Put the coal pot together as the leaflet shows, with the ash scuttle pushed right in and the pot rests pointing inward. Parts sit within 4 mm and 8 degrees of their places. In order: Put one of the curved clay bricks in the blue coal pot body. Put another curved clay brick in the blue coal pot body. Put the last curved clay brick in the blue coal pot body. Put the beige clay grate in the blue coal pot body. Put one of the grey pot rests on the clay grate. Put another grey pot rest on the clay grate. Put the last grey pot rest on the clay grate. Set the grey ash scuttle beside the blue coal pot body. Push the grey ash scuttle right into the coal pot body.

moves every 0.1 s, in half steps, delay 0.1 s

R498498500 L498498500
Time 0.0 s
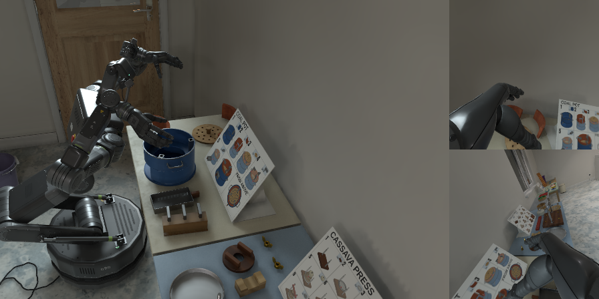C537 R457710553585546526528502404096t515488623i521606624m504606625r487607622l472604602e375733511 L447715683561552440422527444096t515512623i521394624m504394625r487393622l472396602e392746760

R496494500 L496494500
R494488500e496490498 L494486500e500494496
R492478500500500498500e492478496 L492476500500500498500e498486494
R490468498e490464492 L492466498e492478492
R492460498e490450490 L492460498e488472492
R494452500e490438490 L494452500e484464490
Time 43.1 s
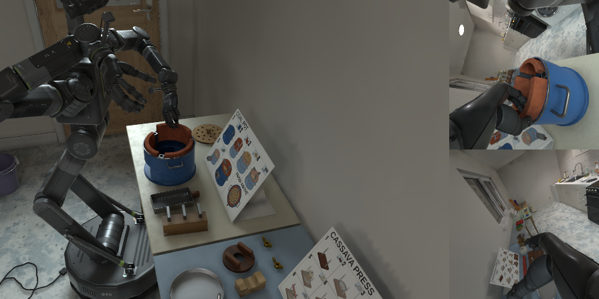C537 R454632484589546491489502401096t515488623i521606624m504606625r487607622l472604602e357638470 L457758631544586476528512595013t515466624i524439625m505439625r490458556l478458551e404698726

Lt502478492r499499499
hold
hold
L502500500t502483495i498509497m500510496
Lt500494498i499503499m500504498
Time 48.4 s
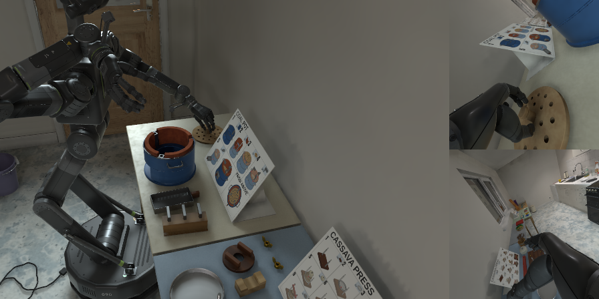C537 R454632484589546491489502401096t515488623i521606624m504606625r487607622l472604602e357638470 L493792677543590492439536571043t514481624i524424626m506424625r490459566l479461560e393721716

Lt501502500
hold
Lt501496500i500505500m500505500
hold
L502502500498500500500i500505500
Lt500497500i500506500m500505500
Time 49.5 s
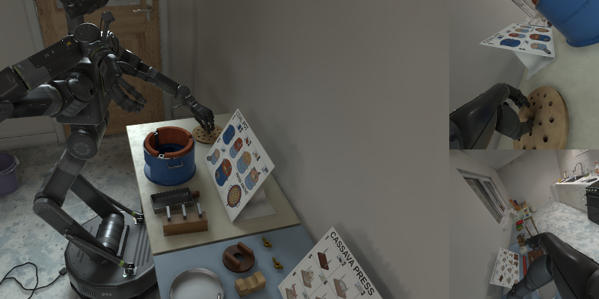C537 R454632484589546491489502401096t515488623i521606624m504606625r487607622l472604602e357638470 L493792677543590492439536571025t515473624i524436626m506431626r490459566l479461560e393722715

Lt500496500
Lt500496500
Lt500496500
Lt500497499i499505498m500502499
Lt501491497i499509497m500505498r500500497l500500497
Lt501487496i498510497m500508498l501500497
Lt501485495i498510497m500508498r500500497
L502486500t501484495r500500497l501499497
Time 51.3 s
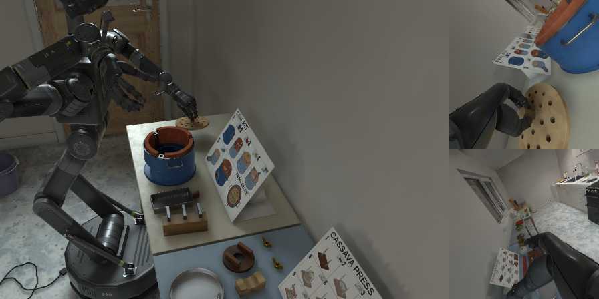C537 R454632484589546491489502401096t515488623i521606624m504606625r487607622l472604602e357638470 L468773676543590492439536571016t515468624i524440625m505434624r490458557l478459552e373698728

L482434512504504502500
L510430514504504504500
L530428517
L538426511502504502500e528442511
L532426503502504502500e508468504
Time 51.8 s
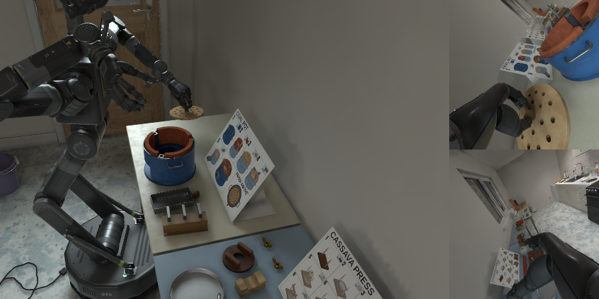C537 R455632484589546491489502401096t515488623i521606624m504606625r487607622l472604602e357637470 L467758679541591492440533573016t515468624i524440625m505434624r490457556l478458551e376681732

L526424499504504502500e494490500
L520420496504502502500e480506498
L512414490504502502500e474520495
L506418484e474524495
L502432486502500502500e484528494
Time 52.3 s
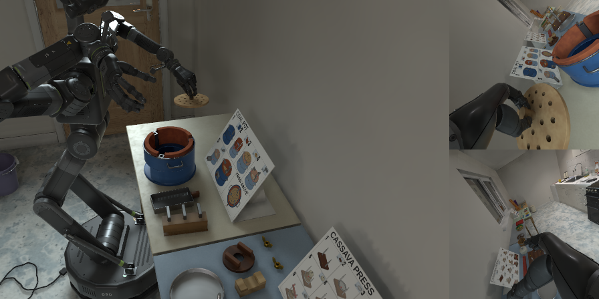C537 R454632484589546491489502401096t515488623i521606624m504606625r487607622l472604602e357638469 L471740678539592494442530576016t515468624i524440625m505434624r490457556l478458551e372682732

L500456490e490520496
L500476494e496514496
hold
hold
hold
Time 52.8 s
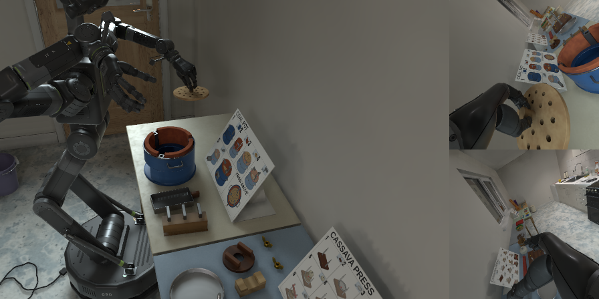C537 R455632484589546491489502401096t515488623i521606624m504606625r487607622l472604602e357637470 L471732676538592494442529576016t515468624i524440625m505434624r490457556l478458551e371685731

B500498500
B498491500
L502496498t501476490 B495480500
B491469500
B489459500
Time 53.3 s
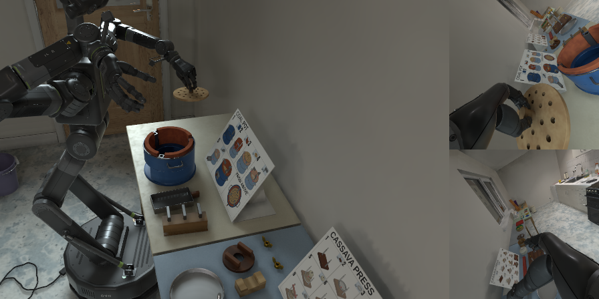C537 R454632481588546491489501401096t515488623i521606624m504606625r487607622l472604602e355638462 L470733673538592494442530576016t515468624i524440625m505434624r490457556l478458551e369685724

L498492488 B487450500
B485444501
B483439501
B483437500
B483436500
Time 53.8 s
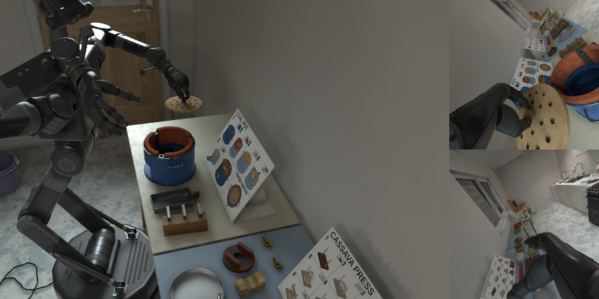C537 R446632451589546492490502401096t515488623i521606624m504606625r487607622l472604602e348638434 L462732644538592494442529576016t514468624i524440625m505434624r490457556l478458551e361685695

B484438500
B484442501
B486448500
B488456500
B491464500
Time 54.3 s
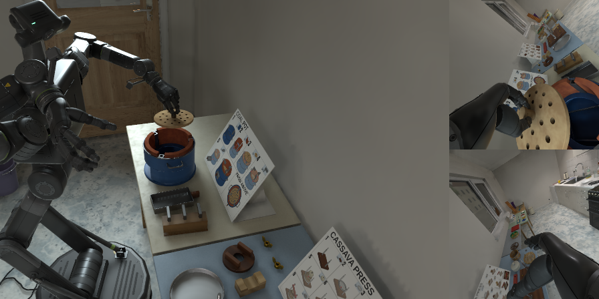C537 R438632420589546492490502401096t515488623i521606624m504606625r487607622l472604602e340637405 L454732613539592495442529576016t514468624i524440625m505434624r490457556l478458551e354685667

B494476501
B496486500
hold
hold
hold
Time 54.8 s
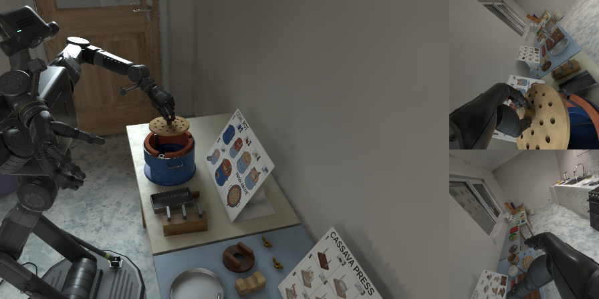C537 R436632412589546492490502401096t515488623i521606624m504606625r487607622l472604602e338637398 L452732605539592494442529576016t514468624i524440625m505434624r490457556l478458551e352685660

hold
hold
hold
hold
hold
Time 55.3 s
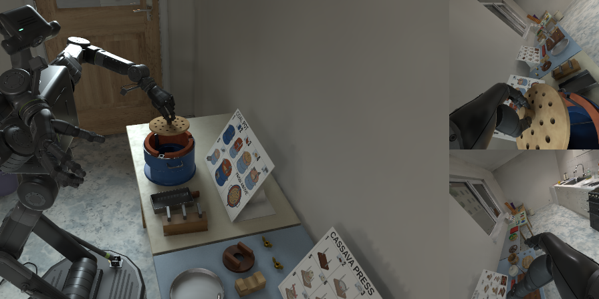C537 R436632413589546492490502401096t515488623i521606624m504606625r487607622l472604602e338638398 L452732605539592494442529576016t514468624i524440625m505434624r490457556l478458551e352685660

hold
L500520500504498500500
L498544500510494502500e506504500
L496564498516492502500e510510500
L498566498516492502500e516510500
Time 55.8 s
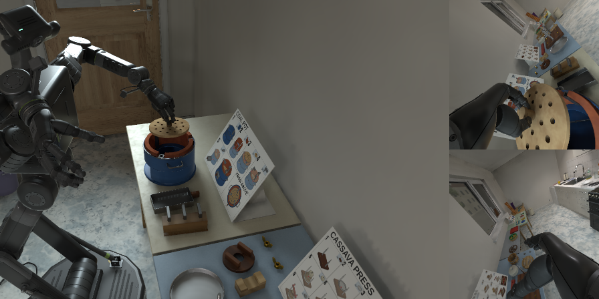C537 R436632413589546492490502401096t515488623i521606624m504606625r487607622l472604602e338638398 L451738606538593499440525576016t514468624i524440625m505434624r490457556l478458551e353685660

L498558498512494502500e518506500
L500544500e516496502
L500532500
L500530498
L502538498
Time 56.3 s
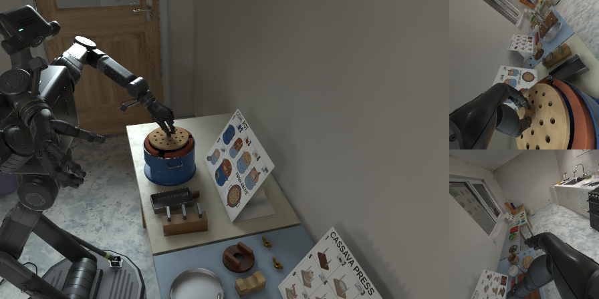C537 R436632413589546492490502401096t515488623i521606624m504606625r487607622l472604602e338638398 L451751606536593506437520575016t514468624i524440625m505434624r490457556l478458551e358685660

L502548500502500500500
L502562500
L502566500
L502560496
L502546498
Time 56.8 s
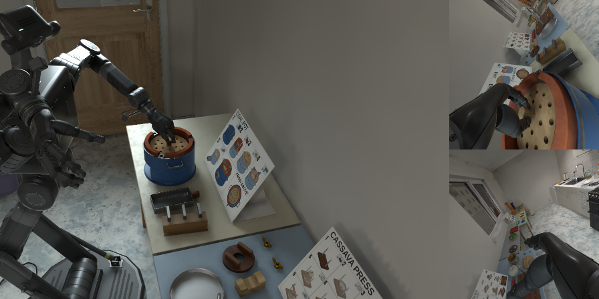C537 R436632413589546492490502401096t515488623i521606624m504606625r487607622l472604602e338638398 L451765606536593507437519575016t514467623i524440625m505433625r490457556l478458551e360693659

L502534498
L502526500
L502516498
hold
hold
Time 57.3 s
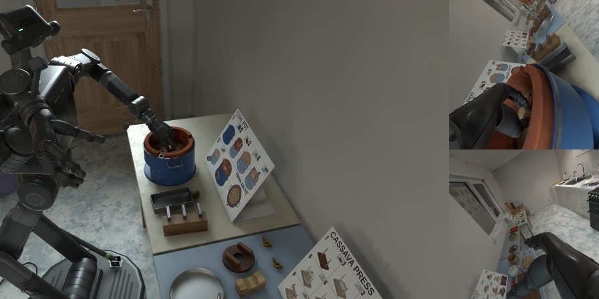C537 R436632413589546492490502401096t515488623i521606624m504606625r487607622l472604602e338638398 L451772606537593507437519575016t514467623i524440625m505433625r490457556l478458551e359698657

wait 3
L500498500
hold
Lt504477491m501512496
hold
hold
L502502500t501488496i499506498m499506498
Lt499500500i499500500m499500500
Lt499501500i500499500m499499500
Lt500501500i500498500m500498500
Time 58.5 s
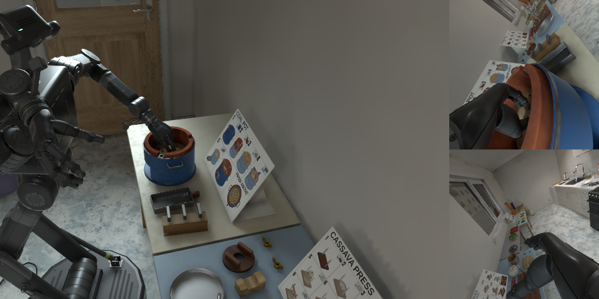C537 R436632413589546492490502401096t515488623i521606624m504606625r487607622l472604602e338637398 L451772606537593507437519575019t514469624i524438625m506432625r490457556l478458551e359698657

Lt500501500i500498500m500498500
Lt500502500i500497500m500497500
Lt501508500i500491500m500494500r500500503l500502503
Li500493500m500496500r500501504l500501503
Lm501499500r500502507l501502506
Lm501502500l501500504
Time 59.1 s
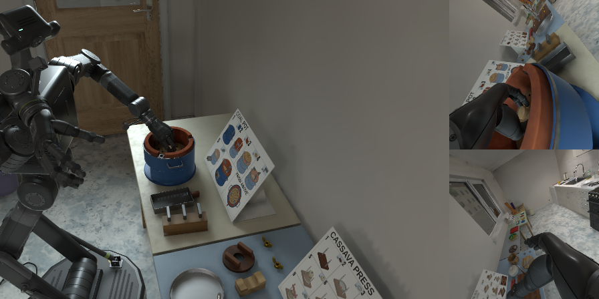C537 R436632413589546492490502401096t515488623i521606624m504606625r487607622l472604602e338637398 L451772606537593507437519575033t514476624i524430625m506426625r490458559l478459553e359698657

Lt500500501m500503500r499500503l500500503
Lm500502500r500500502l500500502
Lr500500502
hold
Lr500500502l500500501
L502496500t501499500i500501500m500502500r500501501l501501502
L502476500l500501501
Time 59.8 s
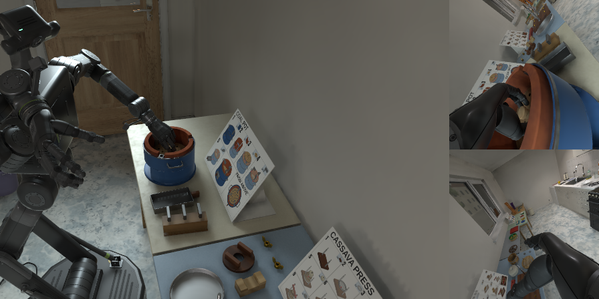C537 R436632413589546492490502401096t515488623i521606624m504606625r487607622l472604602e338637398 L451772606537593507437519575033t514477625i524430625m506429625r490459565l478460558e359698657

L502452500m500501500l501501501
L502430500t500499500
L502418498498498500500e502432516
L507418476494494502500e496466508
L513430448486486504500e490534492
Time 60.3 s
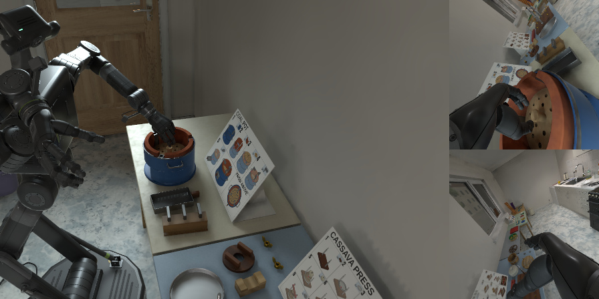C537 R436632413589546492490502401096t515488623i521606624m504606625r487607622l472604602e338637398 L451759606537593507436520574030t515476625i524431625m506431625r490460566l479461560e360687660

L522454424478478504500
L528480413472472503500
L532496405470472505500
L536498405470472507500
L540500409472470509500
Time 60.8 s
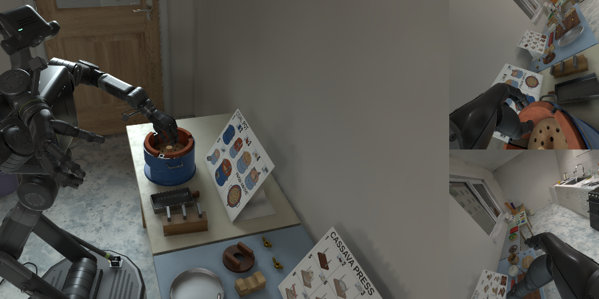C537 R436632413589546492490502401096t515488623i521606624m504606625r487607622l472604602e338637398 L456751586533594495422530555030t515476625i524431625m506431625r490460566l479461560e361719647

L542502413472470509500
L542502415470470509500
L542502417470470509500
L540504417472470511500
L538512415472470511500
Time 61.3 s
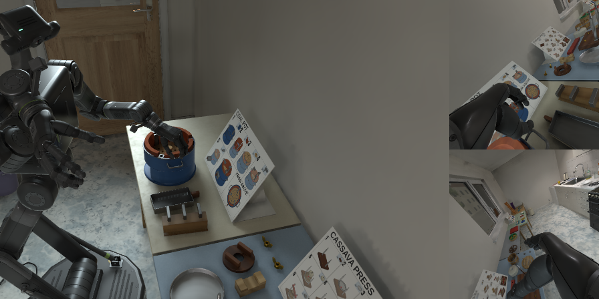C537 R436632412589546492490502401096t515488623i521606624m504606625r487607622l472604602e338637398 L466751564529593479410534526030t515476625i524431625m506431625r490460566l479461560e371743621

L534522413472470513500
L528534411472470513500
L520550408474472513500e502532394
L512564408476472513500e504518426
L508574418478476514500e507506460
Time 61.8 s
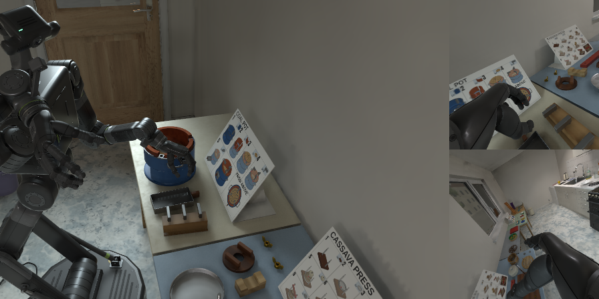C537 R436632412589546492490502401096t515488623i521606624m504606625r487607622l472604602e338638398 L473759542525590464403526496030t515476625i524431625m506431625r490460566l479461560e374752595

L506576432480480512500e509502476
L503572456486488508500e508500494
L500560478494494504500e510498510
L502538494498498502500e508496516
L502516500e506496510
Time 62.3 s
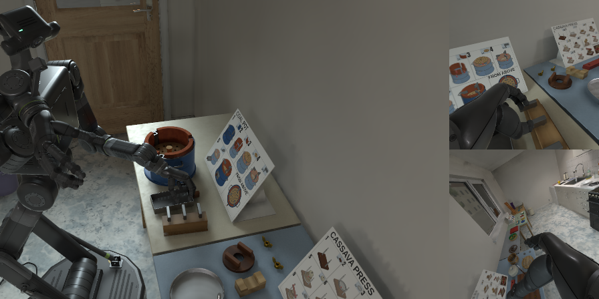C537 R436632412589546492490502401096t515488623i521606624m504606625r487607622l472604602e338637398 L473776529524587457403518482030t515476625i524431625m506431625r490460566l479461560e376752594

L502504502e502498504
hold
hold
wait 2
L502498504
hold
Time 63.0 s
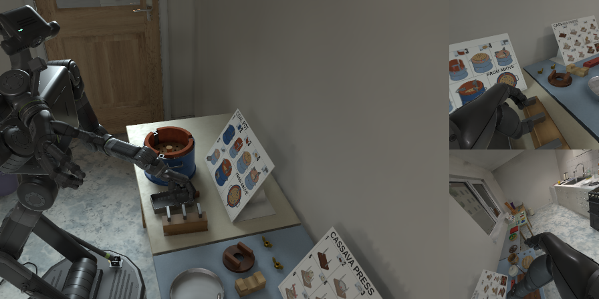C537 R436632412589546492490502401096t515488623i521606624m504606625r487607622l472604602e338637398 L473777529524587457403517482030t515476625i524431625m506431625r490460566l479461560e377752594

hold
L502500502
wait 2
L502512500500498500500
L502526498e500500502
L500536496e506498510
L502536496e508498510
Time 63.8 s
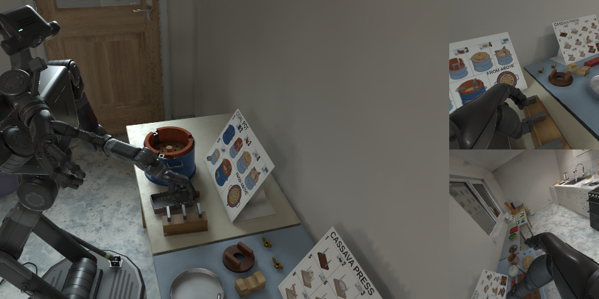C537 R436632412589546492490502401096t515488623i521606624m504606625r487607622l472604602e338637398 L473780529524587457403517481030t515476625i524431625m506431625r490460566l479461560e377752595

L502532496e502500500
L502528498e496502494
L502518498e496502494
Le498500496
hold
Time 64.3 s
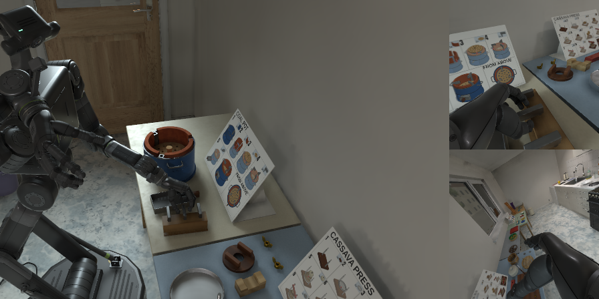C537 R436632412589546492490502401096t515488623i521606624m504606625r487607622l472604602e338637398 L473786528524587457403517481030t515476625i524431625m506431625r490460566l479461560e377752594

hold
hold
Lt500494500i500505500m500504500
hold
Li500505500m500504500
L502500502t500495500i500505500m500505500
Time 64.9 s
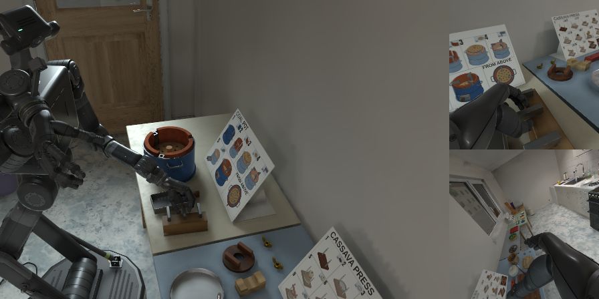C537 R436632412589546492490502401096t515488623i521606624m504606625r487607622l472604602e338637398 L473786528524587457403517481022t515471625i524435625m506434625r490460566l479461560e377752594

Lt500495500i500505500
Lt500495500i500505500m500505500
Lt500495500i500506500m500505500
Lt500500499i500506500m500505500
Li500501499m500505500
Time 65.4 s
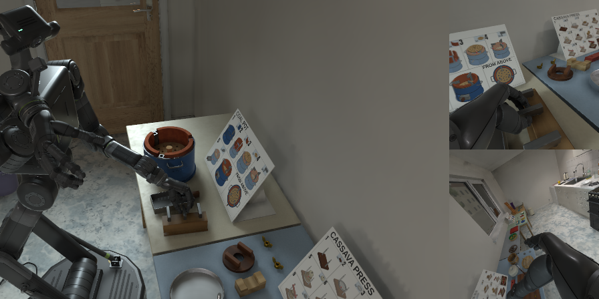C537 R436632412589546492490502401096t515488623i521606624m504606625r487607622l472604602e338637398 L473786528524587457403517481010t515466625i524441626m506441625r490460566l479461560e377752594

Lt500495499i499503499m500501500
Lt501487497i499505498m500501499r500500499l500499498
Lt501481495i498508498m500503498r500500497l500500497
L502490502t502482494i498509497m499507496
L502470502i498510496r500500497l501500497
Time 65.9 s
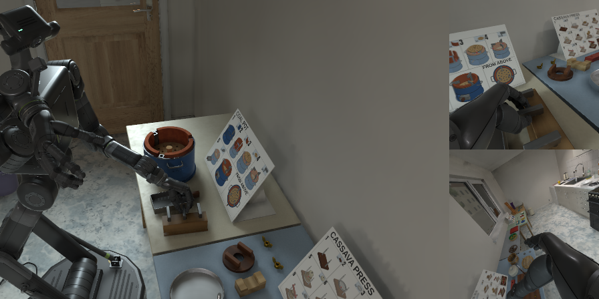C537 R436632412589546492490502401096t515488623i521606624m504606625r487607622l472604602e338637398 L473786528524587457403517481008t515464624i524442626m507441626r490460564l479461558e377752594

L502452502m499508496r500500497
L502444502l501499498
L500438504i498509497r500500497l500500498
L500430506e518494514
L490422522498508500500t503483494r500499497l500500498
